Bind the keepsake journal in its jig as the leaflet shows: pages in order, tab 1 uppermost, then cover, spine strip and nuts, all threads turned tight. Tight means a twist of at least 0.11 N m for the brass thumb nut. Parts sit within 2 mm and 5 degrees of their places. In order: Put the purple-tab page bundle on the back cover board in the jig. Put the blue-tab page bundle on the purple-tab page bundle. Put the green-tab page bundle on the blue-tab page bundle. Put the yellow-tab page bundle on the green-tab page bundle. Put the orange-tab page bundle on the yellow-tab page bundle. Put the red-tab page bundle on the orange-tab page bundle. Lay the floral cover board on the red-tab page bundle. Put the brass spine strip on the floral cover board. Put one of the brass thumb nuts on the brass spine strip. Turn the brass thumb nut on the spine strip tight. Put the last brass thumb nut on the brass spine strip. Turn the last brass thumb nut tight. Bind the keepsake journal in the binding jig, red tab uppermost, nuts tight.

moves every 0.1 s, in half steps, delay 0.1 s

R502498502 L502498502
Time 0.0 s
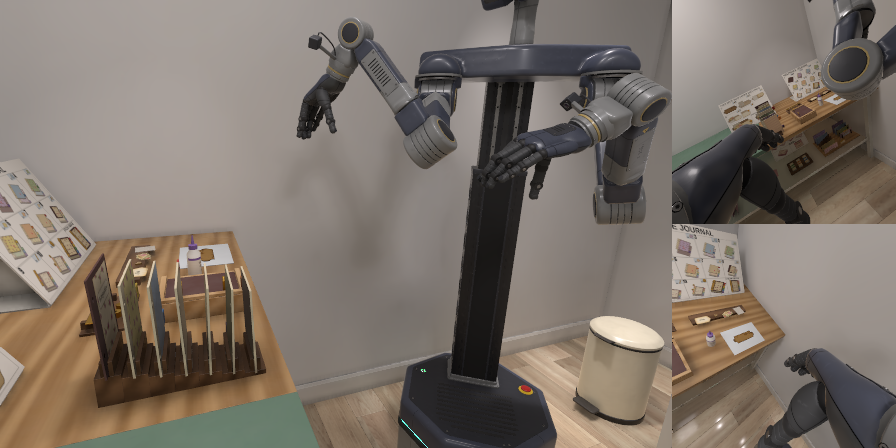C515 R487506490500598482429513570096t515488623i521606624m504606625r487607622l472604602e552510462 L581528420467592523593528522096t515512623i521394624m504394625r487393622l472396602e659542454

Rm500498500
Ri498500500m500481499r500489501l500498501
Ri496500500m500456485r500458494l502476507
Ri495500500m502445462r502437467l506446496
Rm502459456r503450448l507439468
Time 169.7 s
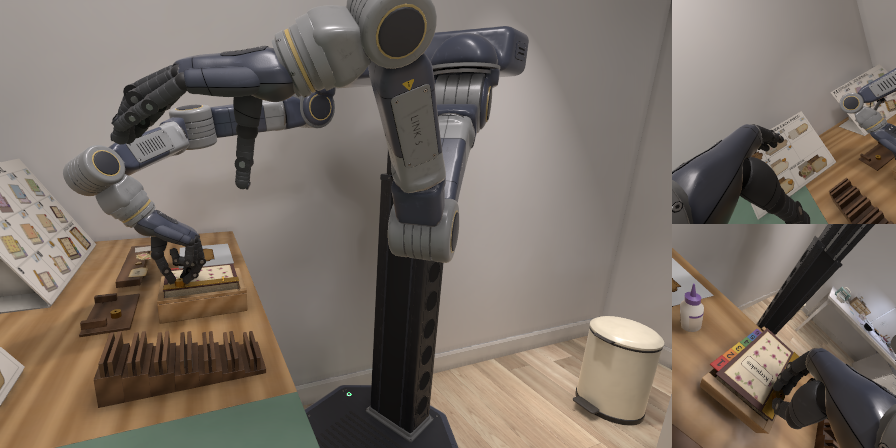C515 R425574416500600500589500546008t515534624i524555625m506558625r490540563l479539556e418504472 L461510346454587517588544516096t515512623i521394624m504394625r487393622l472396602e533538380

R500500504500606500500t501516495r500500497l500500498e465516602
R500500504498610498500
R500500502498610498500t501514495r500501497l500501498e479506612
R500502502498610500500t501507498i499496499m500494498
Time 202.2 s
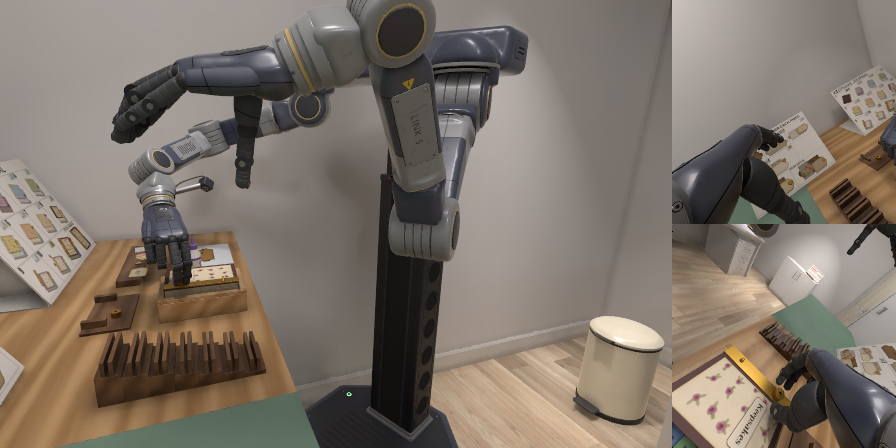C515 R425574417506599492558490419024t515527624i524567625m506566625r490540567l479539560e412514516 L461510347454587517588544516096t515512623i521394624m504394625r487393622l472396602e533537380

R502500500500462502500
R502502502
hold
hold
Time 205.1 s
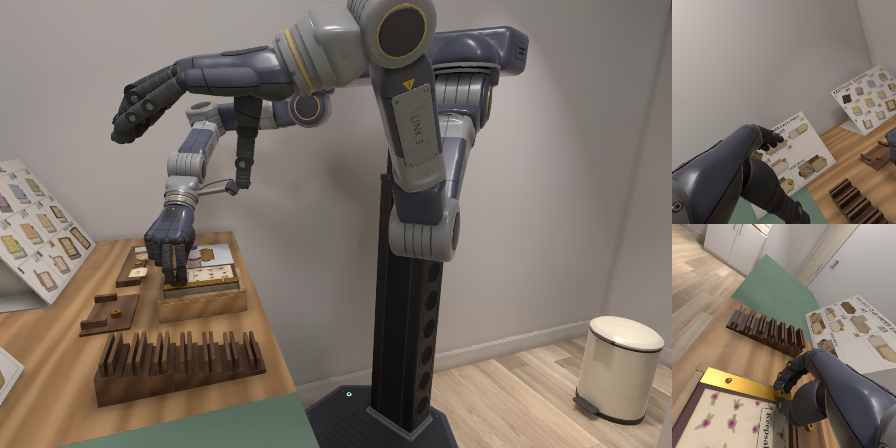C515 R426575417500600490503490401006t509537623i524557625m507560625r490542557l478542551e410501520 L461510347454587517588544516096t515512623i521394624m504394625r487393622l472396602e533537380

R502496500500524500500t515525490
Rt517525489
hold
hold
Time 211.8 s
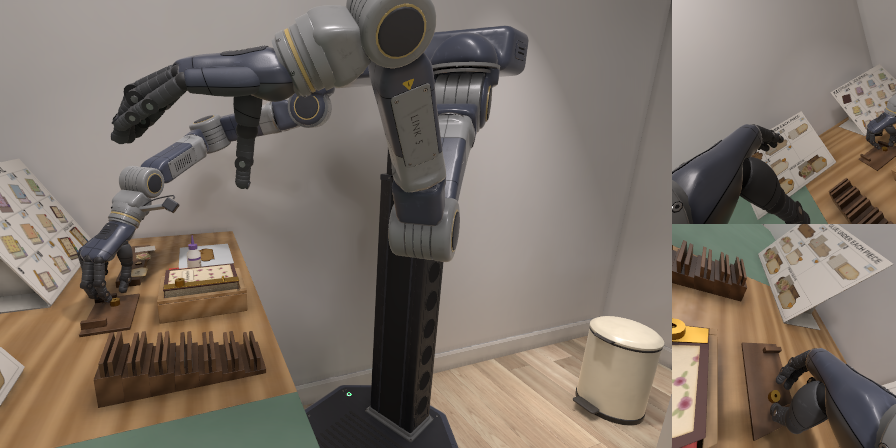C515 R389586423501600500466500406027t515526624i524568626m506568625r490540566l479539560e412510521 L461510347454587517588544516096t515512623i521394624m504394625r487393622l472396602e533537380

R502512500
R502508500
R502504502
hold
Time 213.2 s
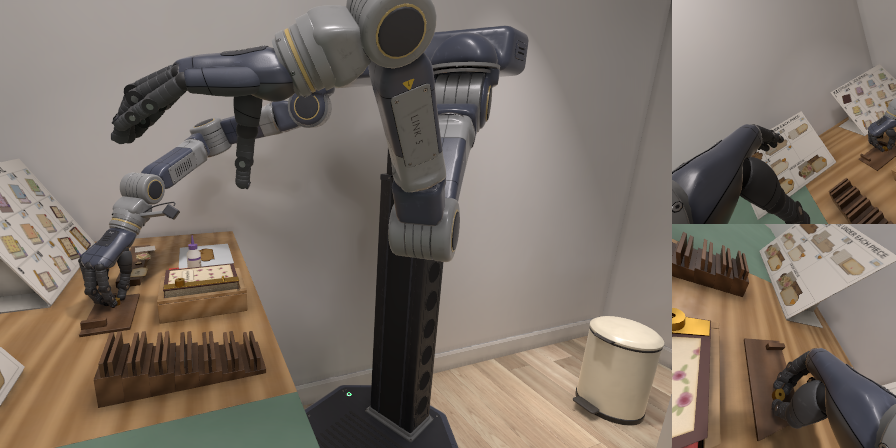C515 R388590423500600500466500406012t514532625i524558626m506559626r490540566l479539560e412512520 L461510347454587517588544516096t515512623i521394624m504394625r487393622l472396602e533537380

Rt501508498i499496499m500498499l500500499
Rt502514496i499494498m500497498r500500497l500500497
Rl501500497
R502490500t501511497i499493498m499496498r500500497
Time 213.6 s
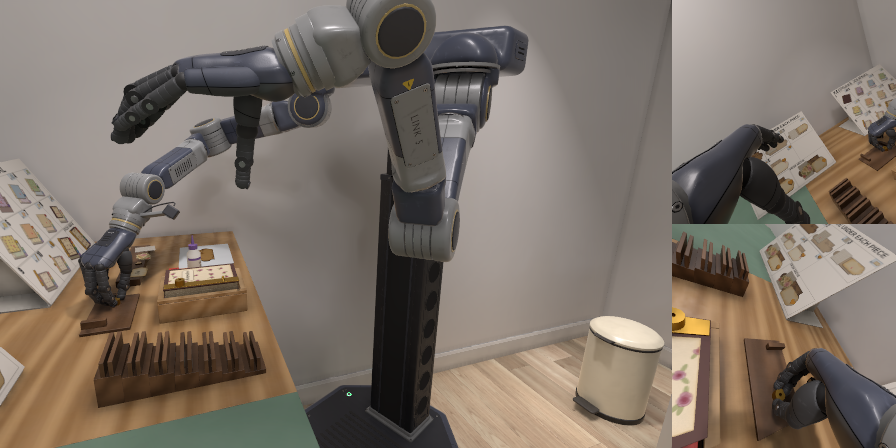C515 R388590423500600500466500406010t515533624i524557626m507558625r490540564l479539558e412512520 L461510347454587517588544516096t515512623i521394624m504394625r487393622l472396602e533537380

R504480500500498502500r500500497l501501497
R506472502500494502500
R512468502500486500500r500500497l500500498
R522464500500474500500r500501497l500500498
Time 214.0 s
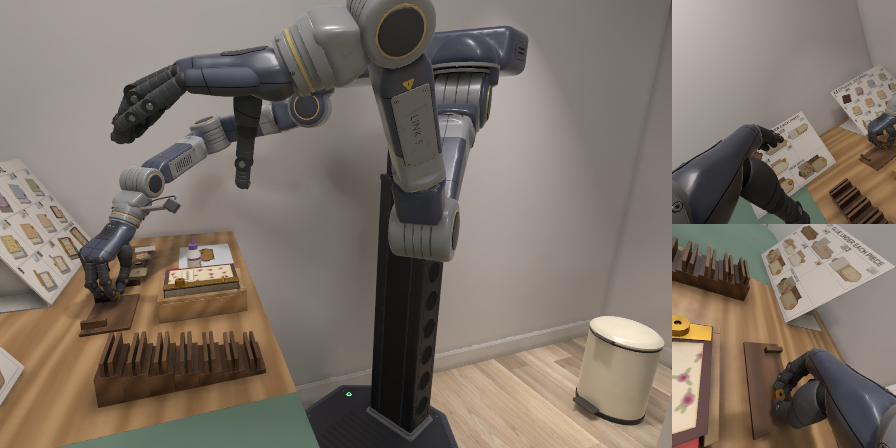C515 R389585423500600500469500405009t514533624i524557626m506558625r490540561l479540555e412510521 L461510347454587517588544516096t515512623i521394624m504394625r487393622l472396602e533537380

R530462498500460500500
R538462500502450500500t503510497r500501497l500501498e500498500
R542460500502446500500t503511497i498493497m500495498l500501498e498500492
R544460498500444500500t503513496i498492497r500501498e498502488
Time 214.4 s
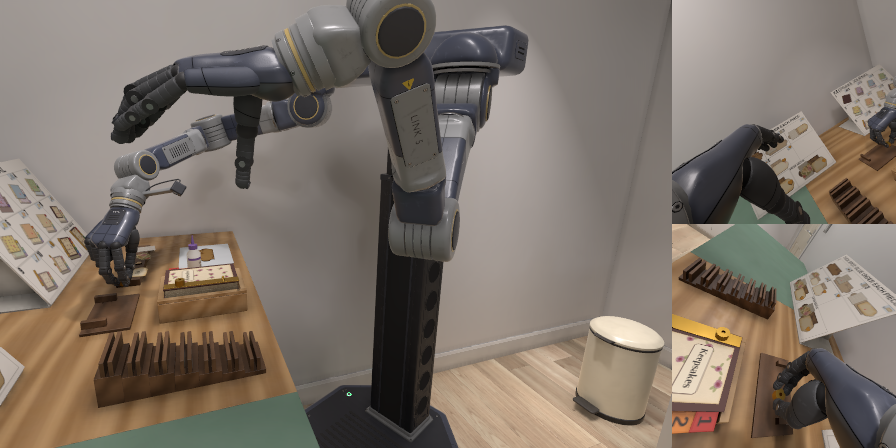C515 R396577423500600501501501400009t514533624i524557626m506558625r490541557l479540552e412509523 L461510347454587517588544516096t515512623i521394624m504394625r487393622l472396602e533537380

R544462498500442500500t503514496m500494497l500501499e496504478
R544466498500442500500r500502499e496504474
R546472498500442498500e494500466
R546482498500442498500t502514496i498491497
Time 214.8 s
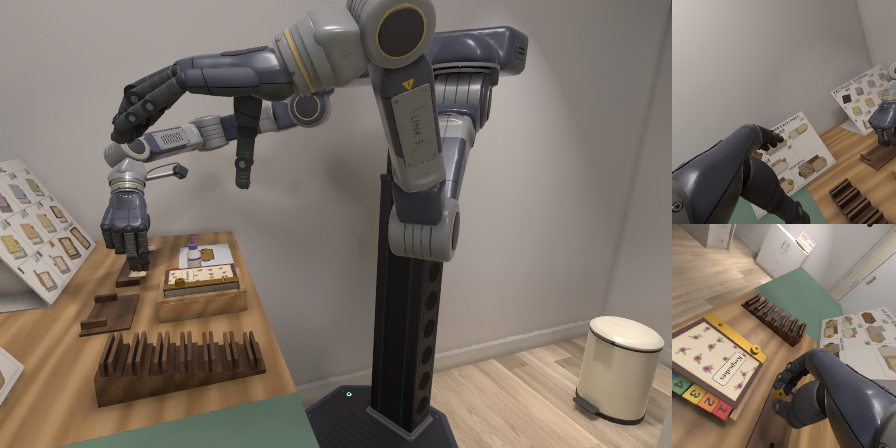C515 R405570423500600500543500410009t515533624i524557626m506557625r490543556l478541551e411509520 L461510347454587517588544516096t515512623i521394624m504394625r487393622l472396602e533537380

R548490499500444500500
R548498501502444500500t502512496i498492497m500496498
R546498500502442500500t502510498i498493498m500497499e497494450
R548498501500442500500
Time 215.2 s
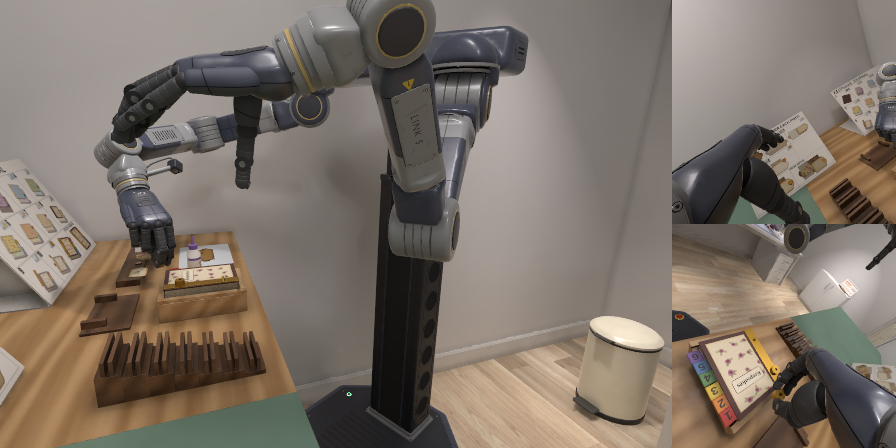C515 R415568423500600500577500436009t514533624i524557626m506558625r490543556l478542551e411510512 L461510347454587517588544516096t515512623i521394624m504394625r487393622l472396602e533537380

R548500499500444502500
R548500499500444500500t502510497
R546498500500444500500e503492444
R548498501500444500500e505488442
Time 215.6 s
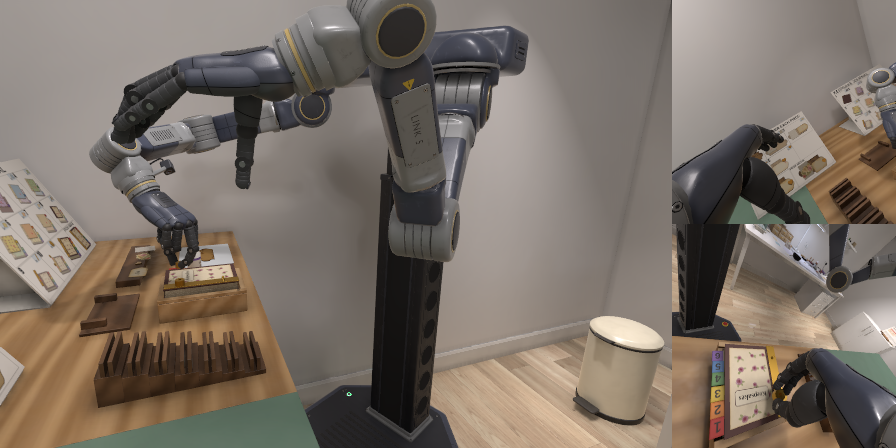C515 R425568422500600500597500475009t514533625i524557626m506558625r490543556l478542551e410509501 L461510347454587517588544516096t515512623i521394624m504394625r487393622l472396602e533537380

R548498501502444500500e509492440
R548500501502442500500e513496440
R546500500500442502500e513492442
R546498500500444500500e515490446
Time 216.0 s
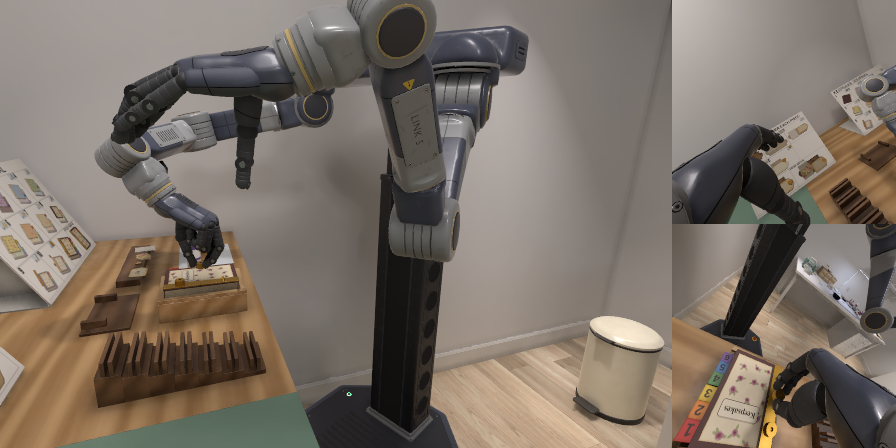C515 R435568422500600500598500519009t514533624i524557626m506558625r490543556l478542551e412507489 L461510347454587517588544516096t515512623i521394624m504394625r487393622l472396602e533537380

R544500500500444500500e519494444
R538506500500444500500e521494448
R532510502500446500500
R520510502500454502500
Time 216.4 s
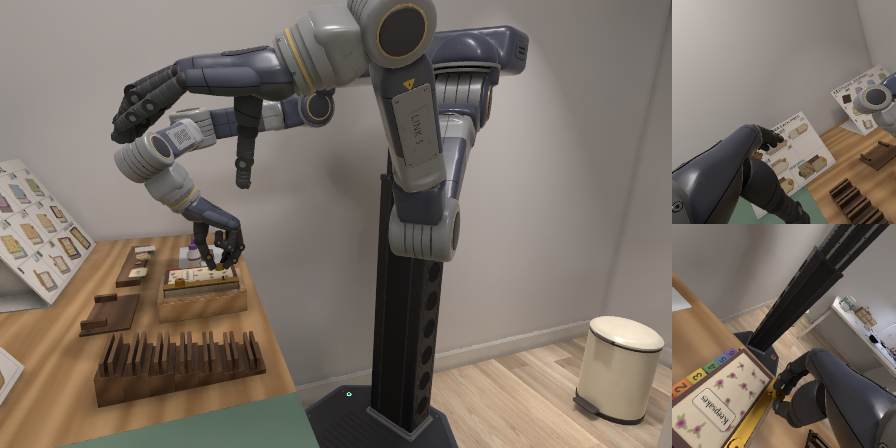C515 R444569422500600500581500558009t514533624i524557626m506558625r490543556l478542551e415506478 L461510347454587517588544516096t515512623i521394624m504394625r487393622l472396602e533537380

R512510504500466500500
R506508504500482500500
R502502502500492500500
hold
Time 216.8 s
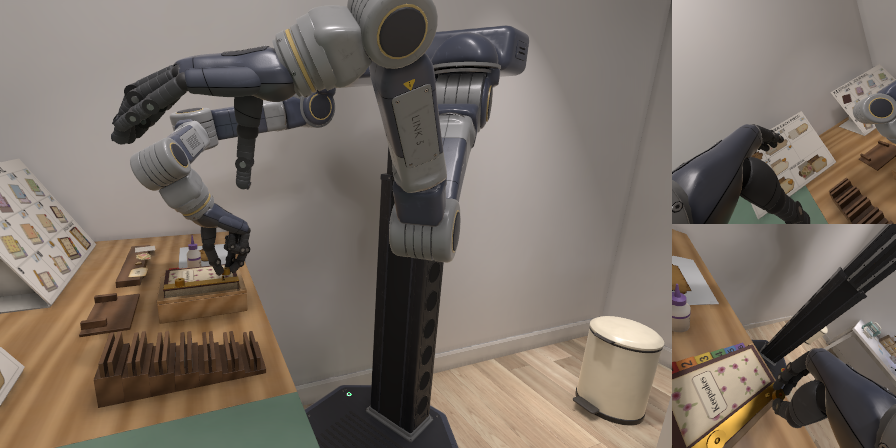C515 R446571422500600500567500574009t514533624i524557626m506558625r490543556l478542551e418506472 L461510346454587517588544516096t515512623i521394624m504394625r487393622l472396602e533537380

hold
R502500502
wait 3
R498500504
R496502508
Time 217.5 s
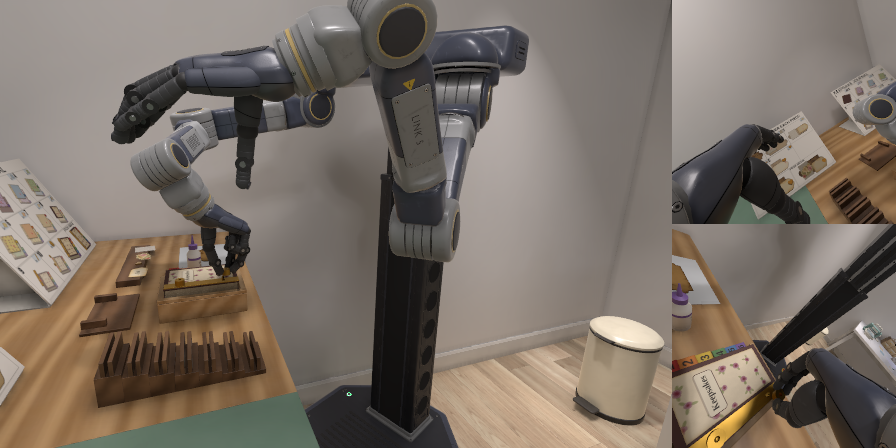C515 R446571422500600500567500575009t514533624i524557626m506558625r490543556l478542551e418506472 L461510346454587517588544516096t515512623i521394624m504394625r487393622l472396602e533537380

R494502510
R494504508
R496504506
R498504506
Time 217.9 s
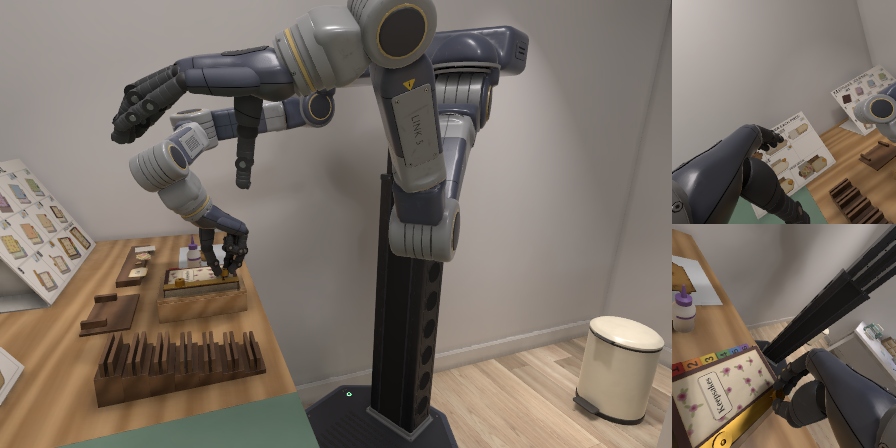C515 R445572423500600500567500575009t514533624i524557626m506558625r490543556l478542551e418506473 L461510347454587517588544516096t515512623i521394624m504394625r487393622l472396602e533537380

R500506504
R500506502
R500506502
R500508502t503511497i498492497
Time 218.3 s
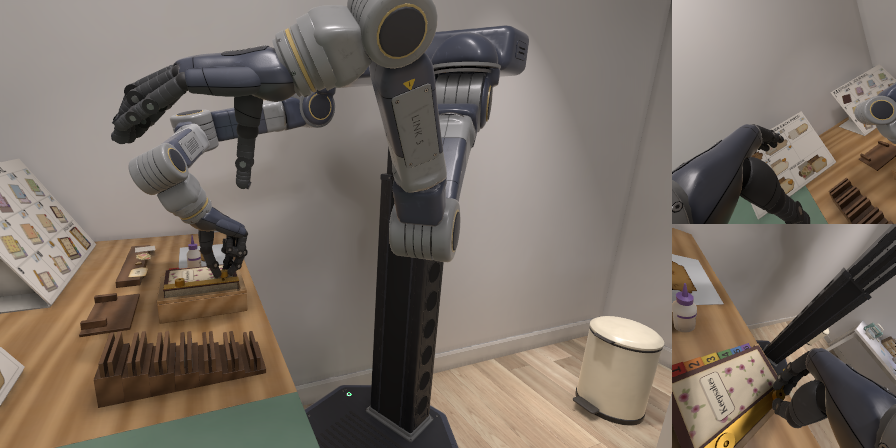C515 R444573423500600500567500575009t514533624i524557626m506558625r490543556l478542551e418507473 L461510347454587517588544516096t515512623i521394624m504394625r487393622l472396602e533537380

R500508502t503513496i498491496m500495498
R500508502t503514495i498491496
R500508502
hold
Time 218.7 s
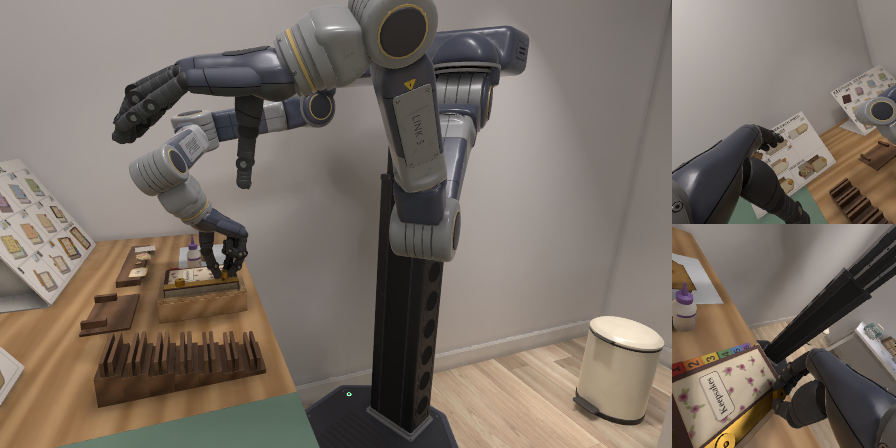C515 R444573423500600500567500575009t514533624i524556625m506558625r490543556l478542551e418508473 L461510347453587517588544516096t515512623i521394624m504394625r487393622l472396602e533537380

Rt503514496
hold
hold
R500502502
R498500502
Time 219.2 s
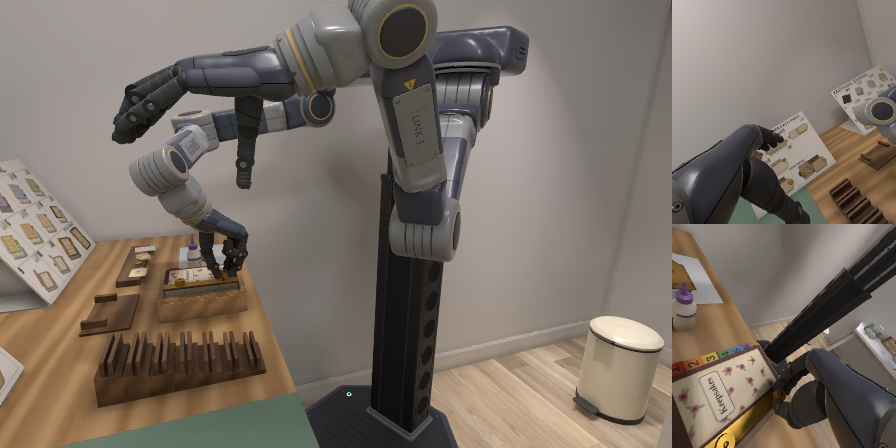C515 R445573423500600500567500575009t514533624i524556625m506558625r490543556l478542551e418508473 L461510347453587517588544516096t515512623i521394624m504394625r487393622l472396602e533537380

R498498502e500492496
R498494502
R500494502
R500494502t503510497i498494498m500496498
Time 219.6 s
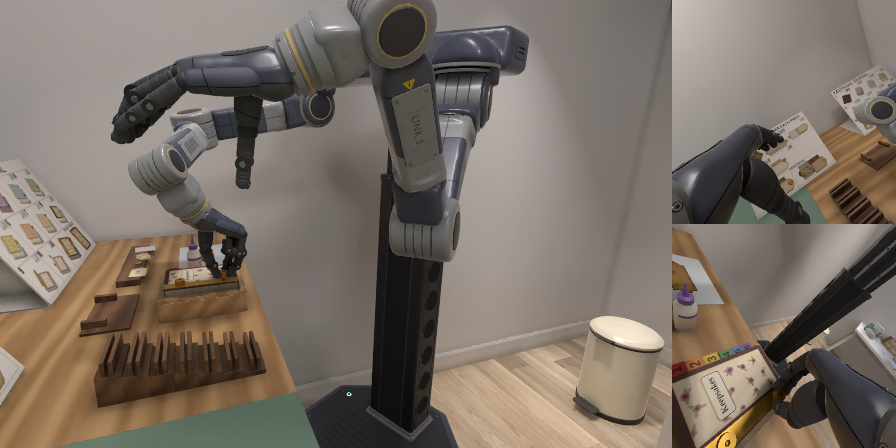C515 R444573423500600500567500575009t514533624i524556625m506558625r490543556l478542551e418506473 L461510346454587517588544516096t515512623i521394624m504394625r487393622l472396602e533537380

hold
hold
Rm500497499
hold
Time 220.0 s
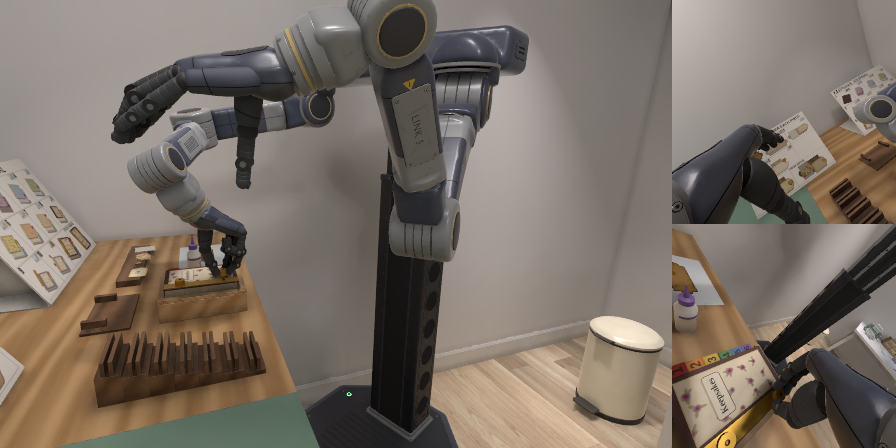C515 R444572423500600500567500575009t515533624i524557626m507558625r490543556l478542551e418506473 L461510347454587517588544516096t515512623i521394624m504394625r487393622l472396602e533537380

hold
hold
R502502502
hold
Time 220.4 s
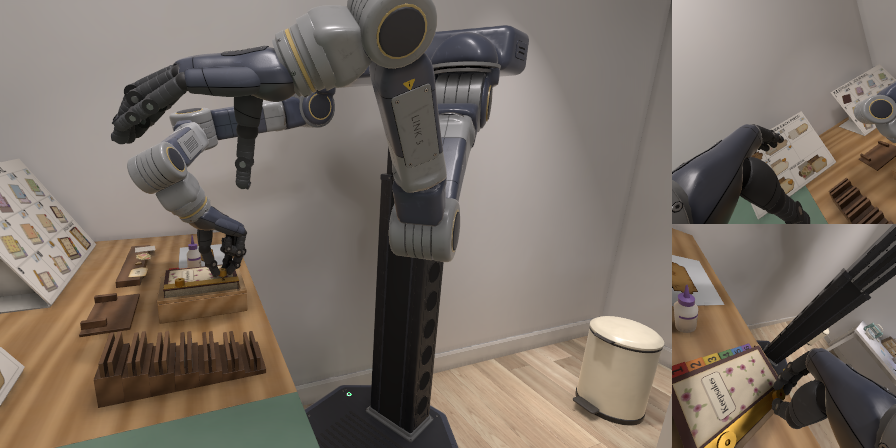C515 R444572423500600500567500575009t515533624i524557626m507558625r490543556l478542551e418506473 L461510347454587517588544516096t515512623i521394624m504394625r487393622l472396602e533537380

R502504502
R500504502
R500504502
R502504502
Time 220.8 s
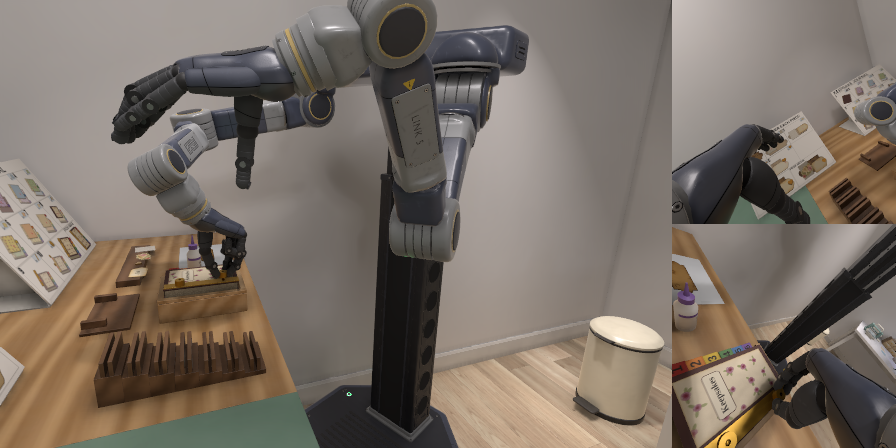C515 R444573423500600500567500575009t515533624i524557626m507558625r490543556l478542551e418507473 L461510347454587517588544516096t515512623i521394624m504394625r487393622l472396602e533537380

R502506502
hold
R500502502
hold
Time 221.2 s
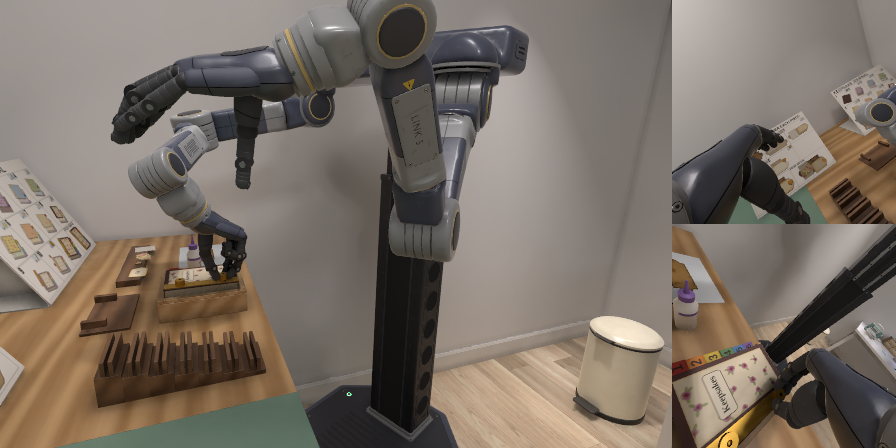C515 R444574423500600500567500575009t515533624i524557626m507558625r490543556l478542551e418507473 L461510347454587517588544516096t515512623i521394624m504394625r487393622l472396602e533537380

hold
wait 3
R500500502500546500500t501512497i499492498m499496499
R500500502500592500500m499496498e473518568
R500500502500608500500t501513496i498492497m499495498
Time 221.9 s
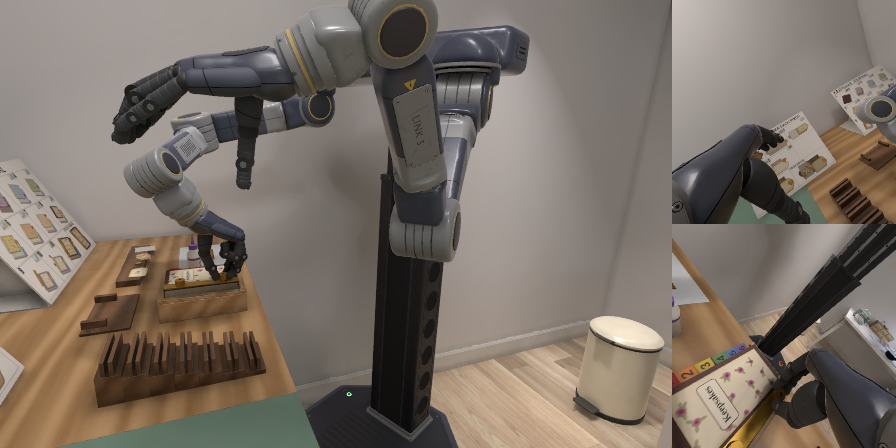C515 R444574423500600500582500557009t514533624i524557626m506558625r490543556l478542551e417509476 L461510346453587517588544516096t515512623i521394624m504394625r487393622l472396602e533537380

R500500502498608500500t503514495i498492496m500494497e477524602
R500500502498610500500t504516495i497491496m500493497
R498500502500610500500t504516495e493520608
R498498502500610500500m500492497
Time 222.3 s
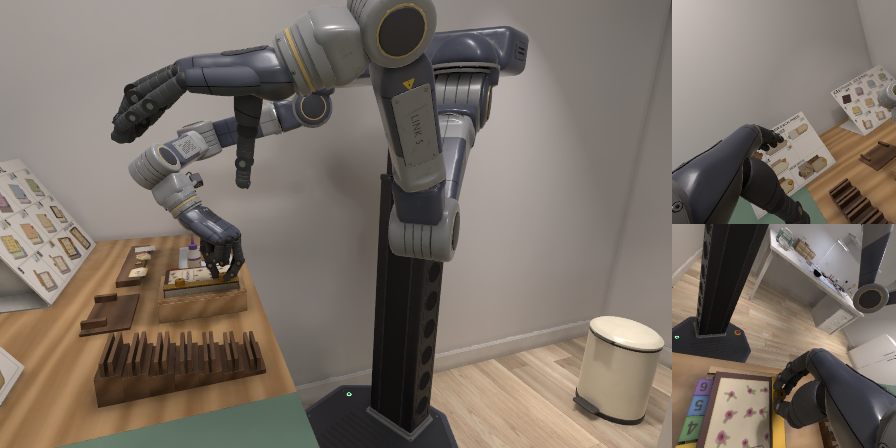C515 R444575423500600501598500478008t514534624i524557625m506558625r490543556l478542551e412513498 L461510347454587517588544516096t515512623i521394624m504394625r487393622l472396602e533537380

R498498502498608500500e501496592
R498500502498598500500
R498500504498586500500e503490550
R500500504498580500500e520532538
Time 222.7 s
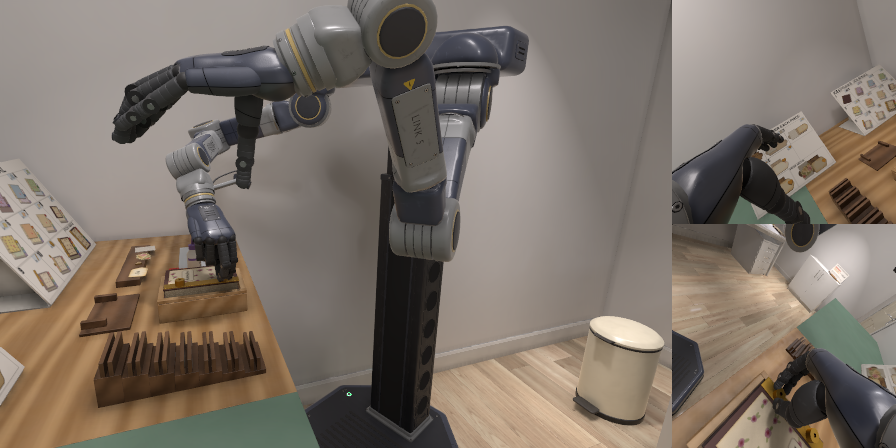C515 R444575423500600501555501416009t514534624i524557626m507558625r490543556l478542551e412513517 L461510347453587517588544516096t515512623i521394624m504394625r487393622l472396602e533537380

R500500504500580502500e534570530
R500500502500582502500
R500500502500588500500
R500500502500596500500
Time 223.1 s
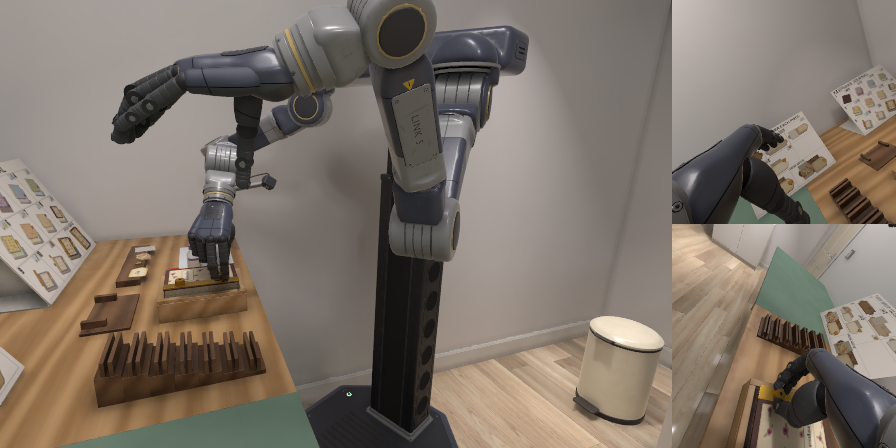C515 R444575423500600500496500400009t514534624i524557626m507558625r490543556l478542551e418524524 L461510347454587517588544516096t515512623i521394624m504394625r487393622l472396602e533537380

R500500502500604500500
R500498502500608500500e549574415
R500500502502610502500
R500500502502610502500e549544387
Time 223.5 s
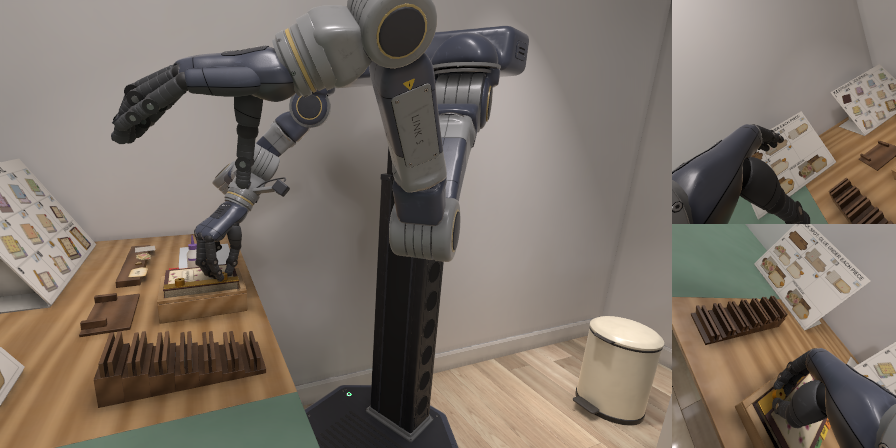C515 R444574423501600499427500432009t515533624i524557626m507557625r490543556l478542551e428542513 L461510347454587517588544516096t515512623i521394624m504394625r487393622l472396602e533537380

R502500502502586500500
R502500502500542500500
hold
Rt502512497i499493498m499496498
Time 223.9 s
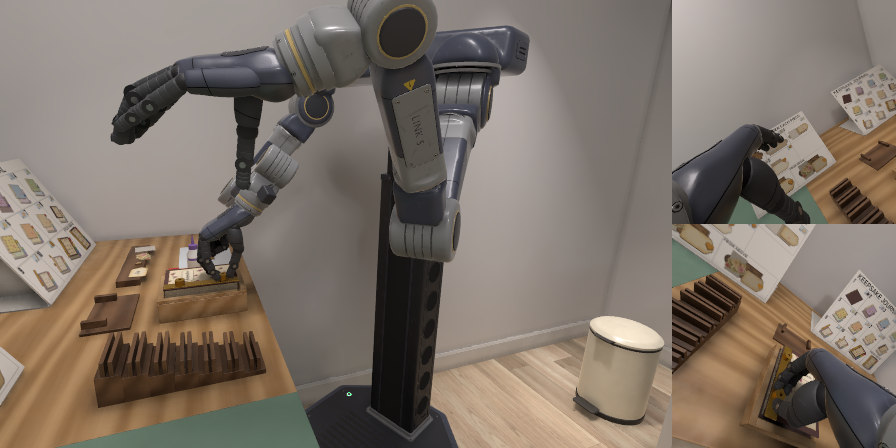C515 R444574423500600499403500476009t515533624i524557626m507557625r490543556l478542551e437549496 L461510346454587517588544516096t515512623i521394624m504394625r487393622l472396602e533537380

hold
Rt501506498i499496499m500498499
Rt500500499i499500500m501500500
Rt500499500i499501500m501501500
Rt500498500i500503500m500503500
Rt500497500i500504499m500504500
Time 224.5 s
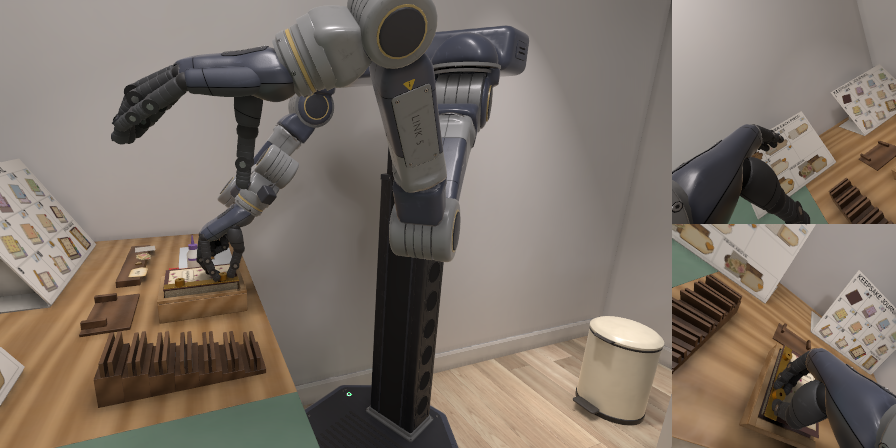C515 R444574423500600500403500475012t514532624i524558626m507558625r490543556l478542551e437549496 L461510346454587517588544516096t515512623i521394624m504394625r487393622l472396602e533537380

Rt500494500i500508499m500508500r500499502l500499501
Rt500496500m500506500r500497503l501498503
Rt501499500i500504500r500499505l501498505
Rr500499503l500499503
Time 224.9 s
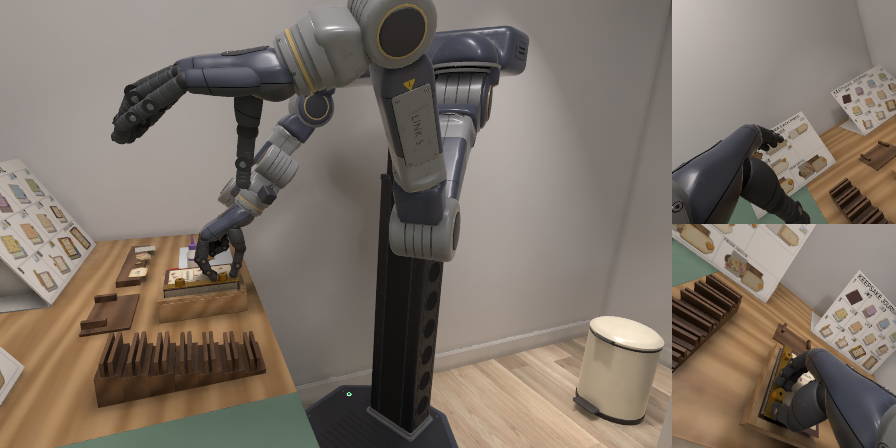C515 R444575423500600500403500475022t514527624i524564625m507565625r490542557l478541552e437549496 L461510347454587517588544516096t515512623i521394624m504394625r487393622l472396602e533537380

Rr500500502l500500502
Rr499500504l500500502
R502496502
R502496502500476500500
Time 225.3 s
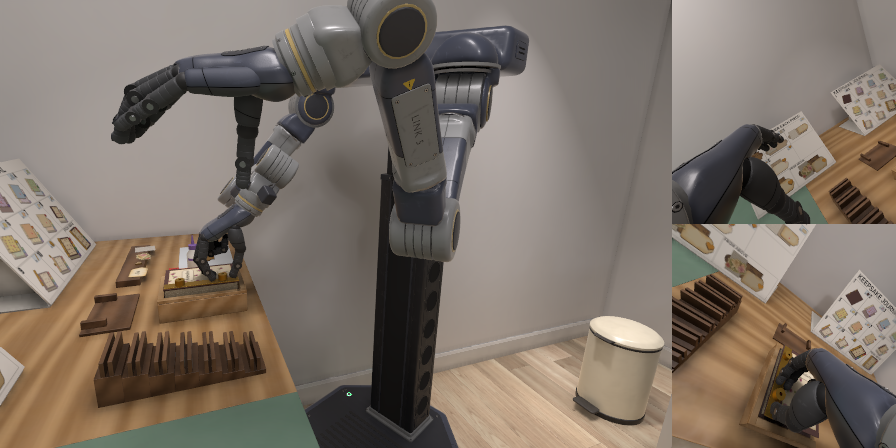C515 R444575423500600500403500475024t515527624i524566625m507567625r490541562l478539556e437549496 L461510347454587517588544516096t515512623i521394624m504394625r487393622l472396602e533537380

R500498502500430502500r500500502l500500502e465480566
R498498502500400502500
R500498504500392500500e449446601
R502498504500390500500r500499501l501500501
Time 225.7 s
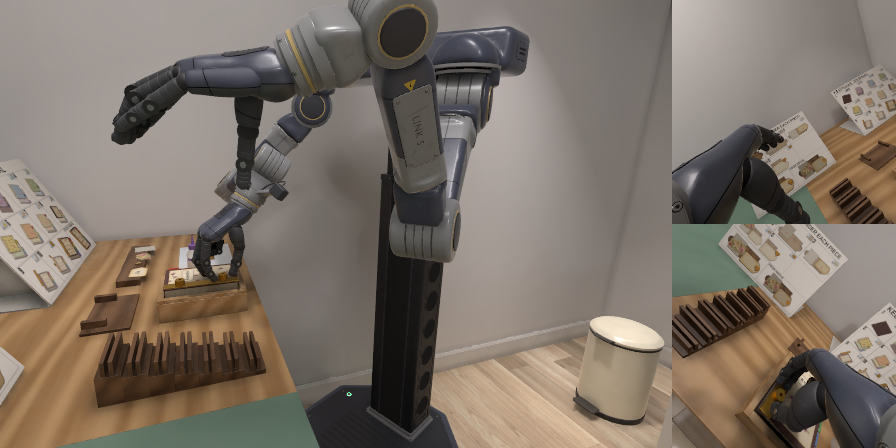C515 R444574423500600500423500436024t515527624i524566625m507567625r490541565l478539559e431545508 L461510346453587517588544516096t515512623i521394624m504394625r487393622l472396602e533538380

R502498504500390500500
R502498502500396498500
R500498500498408498500
R498496498498416498500
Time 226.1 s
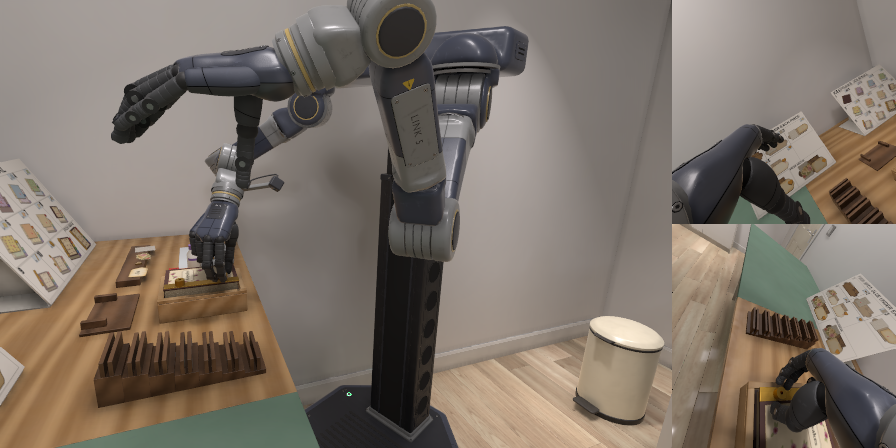C515 R445575424500600502494502400024t515527624i524566625m507567625r490540566l479539559e420528523 L461510347454587517588544516096t515512623i521394624m504394625r487393622l472396602e533538380

R498496500498420500500
R500496498498420500500
R502498498500416498500
R502498498500406500500
